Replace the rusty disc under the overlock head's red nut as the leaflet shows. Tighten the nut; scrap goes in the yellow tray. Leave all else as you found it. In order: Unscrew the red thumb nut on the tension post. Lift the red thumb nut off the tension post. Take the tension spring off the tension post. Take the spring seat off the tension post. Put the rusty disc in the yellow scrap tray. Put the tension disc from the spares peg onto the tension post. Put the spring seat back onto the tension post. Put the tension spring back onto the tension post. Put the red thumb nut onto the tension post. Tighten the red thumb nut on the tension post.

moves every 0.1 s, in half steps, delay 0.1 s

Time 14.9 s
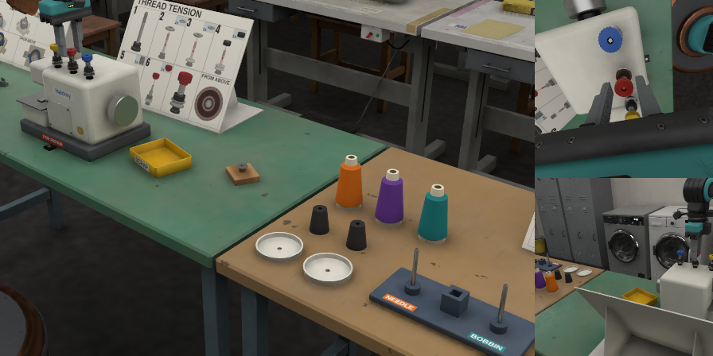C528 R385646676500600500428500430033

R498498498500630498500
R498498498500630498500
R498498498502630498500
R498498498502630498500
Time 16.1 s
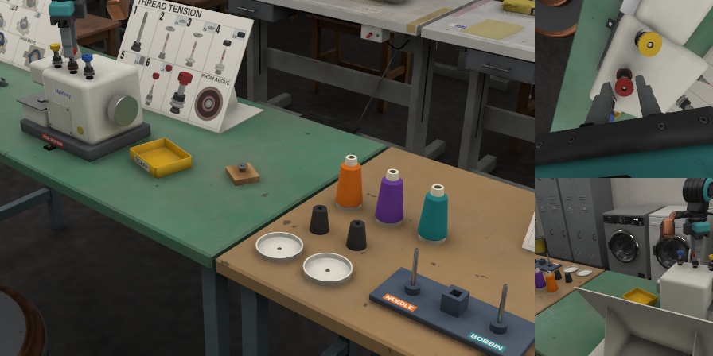C528 R385646676500600500509500600033

R498498498500632500500
R498498498500630500500
R498498498500630500500
R498498498500630500500
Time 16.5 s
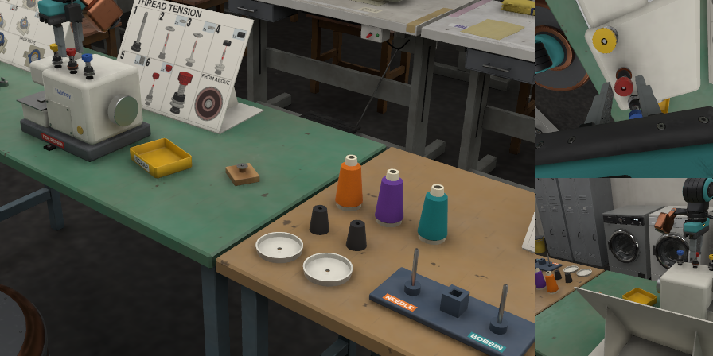C528 R385646676500600500579500562033

R500498498500630500500
R500498500498626500500
R500498500498608500500
R498498500500578500467
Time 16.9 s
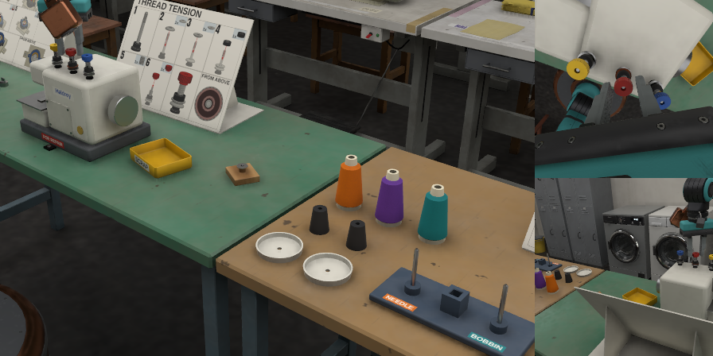C528 R385646676501600500600499496033

R498498498500526500500
R499496496500474500500
R499496496500422502500
R499496496500390502500
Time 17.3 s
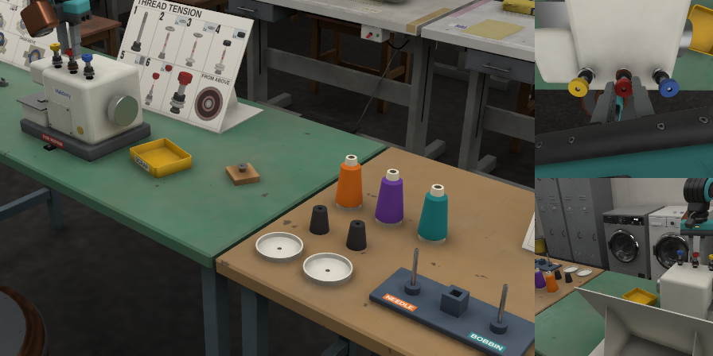C528 R385646677501600500592499460023

R499496496500372500500
R499496496500368500500
R499496496500368500500
R499496496500368500500
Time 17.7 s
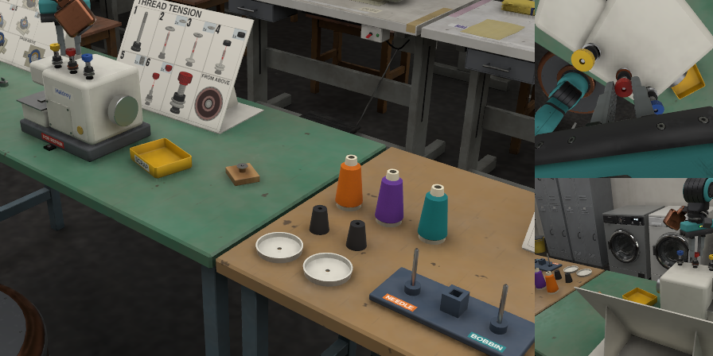C528 R385646677500600500595500530023

R499496496500368500500
R499496496500368500500
R499496496500368500500
R500496498500368500500
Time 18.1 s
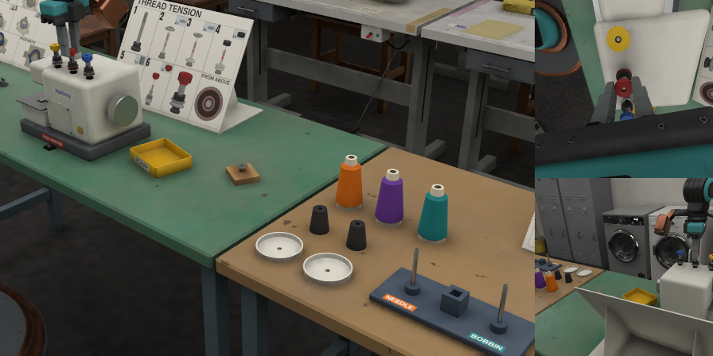C528 R385646677500600500553500585023

R500496498500366500500
R500496498500366500500
R500496498500368500500
R500496498500368500500
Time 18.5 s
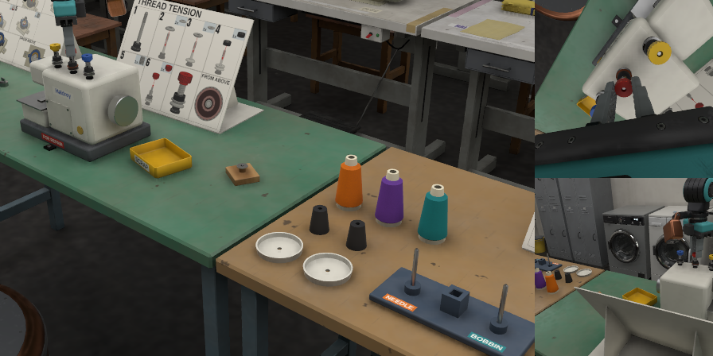C528 R385646676500600500465500594023

R500496498500368500500
R500496498500368500500
R500496498500370500500
R500496498500370500500
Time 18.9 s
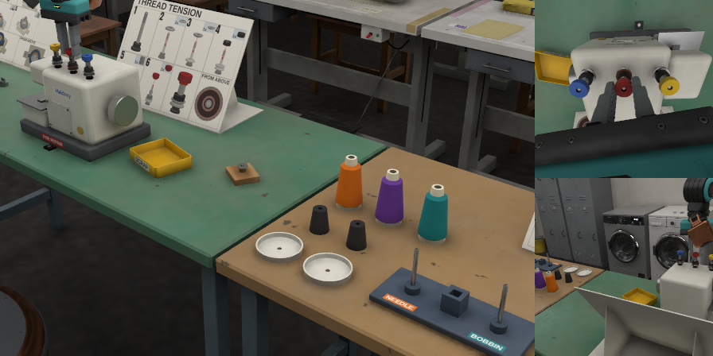C528 R385646676500600500407500538023

R500496498500370500500
R500496498498370500500
R500496498498370500500
R500496498498370500500
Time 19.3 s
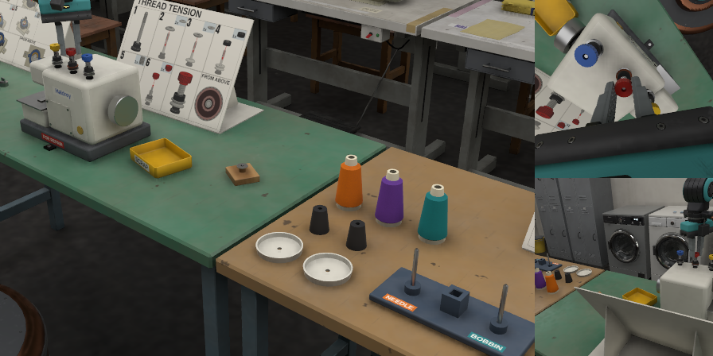C528 R385646676500600500409500459023

R500496498500370500500
R498496498500370500500
R498496498498370500500
R498496498498374500500
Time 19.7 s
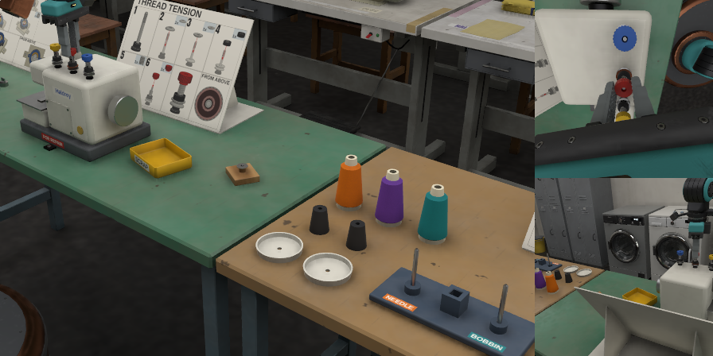C528 R385646676500600500466500406023

R498496498498392500500
R498496498498416500500
R499496496498452500500
hold
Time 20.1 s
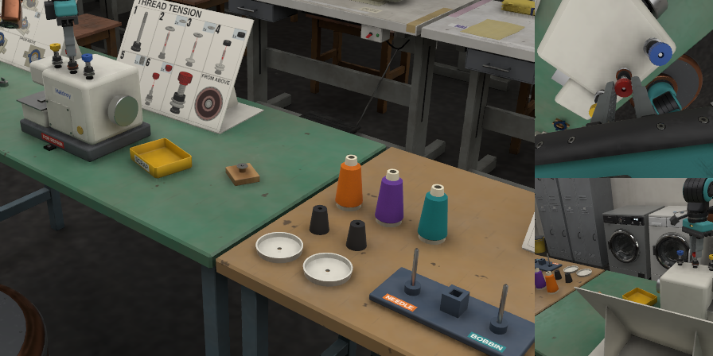C528 R385646677500600500534500406023

R499496496500496500500
hold
hold
R500498498500500500500
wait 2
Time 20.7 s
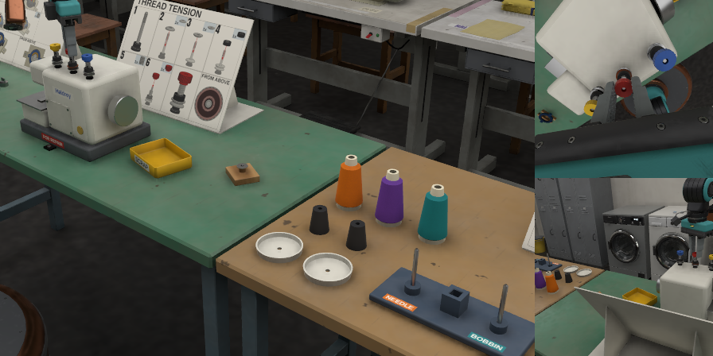C528 R385646677500600500544500410023

hold
R500498498500500500500
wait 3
R500498498500504500510
R500498498500524500500
R497498496500550500500
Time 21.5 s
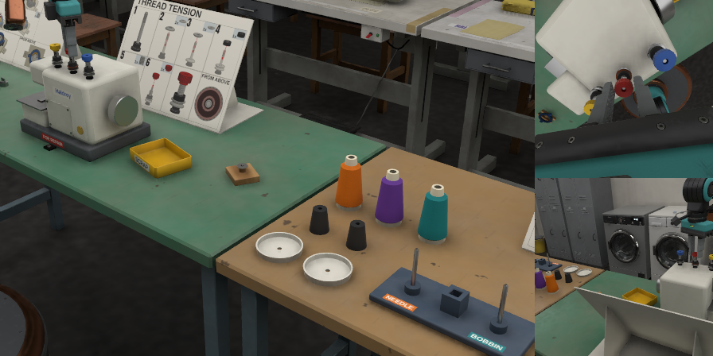C528 R385646677500600500544500410028

R497498496500584500500
R498496498500610500500
R500498498500626500500
R500498498500630500500
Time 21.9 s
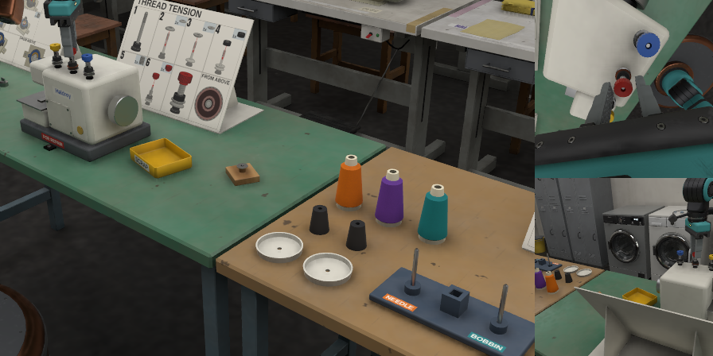C528 R385646676500600500491500400033

R498498498500630500500
R498498498500630498500
R498498498502630498500
R498498498502632498500
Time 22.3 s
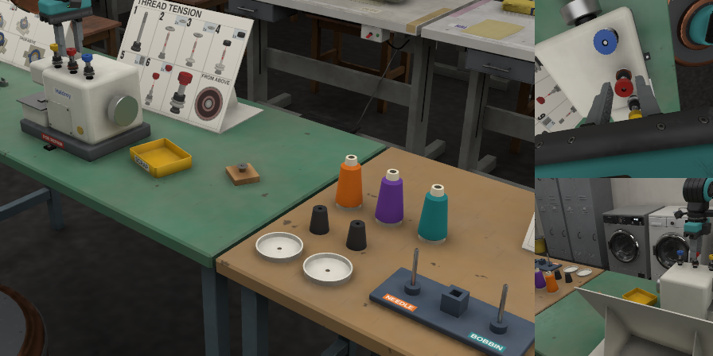C528 R385646676500600499422499438033

R498496498502632500500
R498498498502630500500
R500498498500630500500
R500498498500630498500
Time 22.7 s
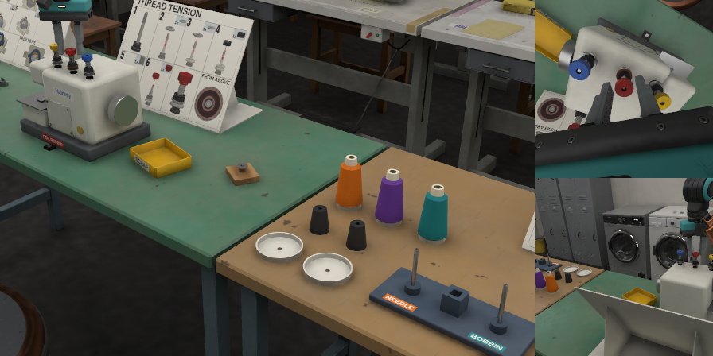C528 R385646676500600500401500514033

R500498498500630498500
R498498498502630498500
R498498498502630498500
R498498498500630500500
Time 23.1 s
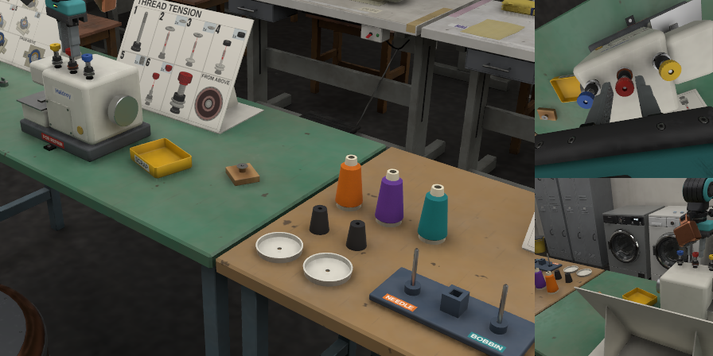C528 R385646676500600500442500582033

R498498500500630500500
R498498498500630500500
R498498498500630498500
R498498498500630498500
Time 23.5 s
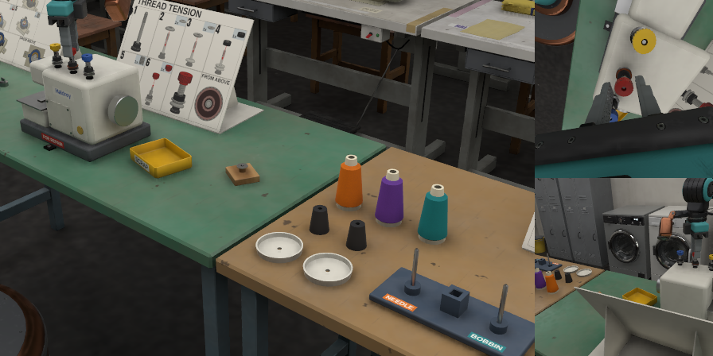C528 R385646676500600500519500598033

R498498500500630500500
R498498498500630500500
R500498498500632500500
R500498498498632500500
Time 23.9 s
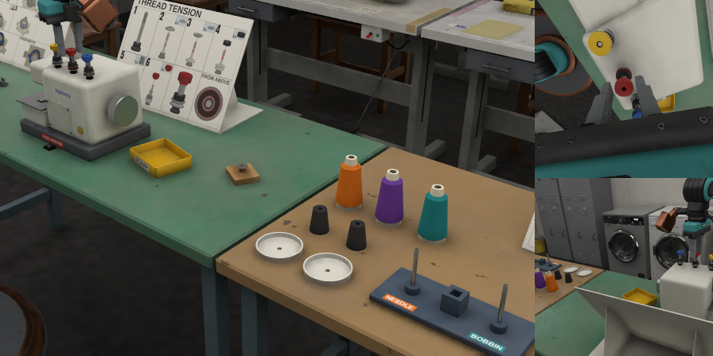C528 R385646676500600500584500554033

R500498498500630500500
R498498498500626500500
R498498498500608500500
R498498498500580502467
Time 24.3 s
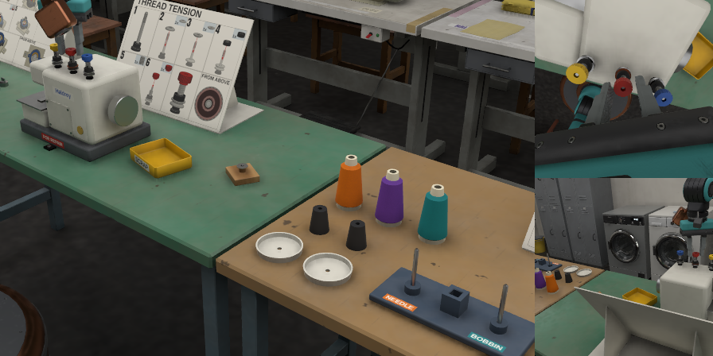C528 R385646676501600500597499477033

R500498500500526502500
R500496498500472500500
R500496498500420500500
R500496498500390500500
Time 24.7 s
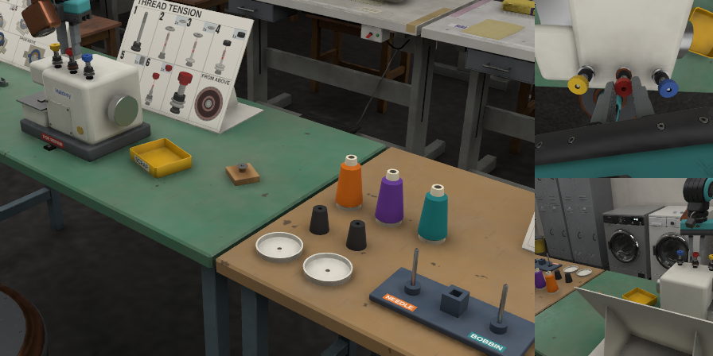C528 R385646676500600500594500465023

R500496498500374500500
R500496498500370500500
R500496498500370500500
R500496498500370500500
